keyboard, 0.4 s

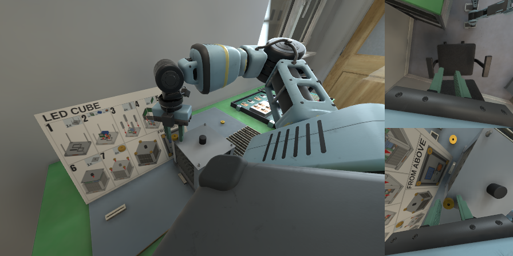R -61 306 339, 0 100 0, 97 0 -25, 36. L -395 194 -276, 0 100 0, 65 0 -76, 26. Base. Head -55 38. Camera 1277, 0 62 79, 100 0 0

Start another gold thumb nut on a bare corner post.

R> r44 s1
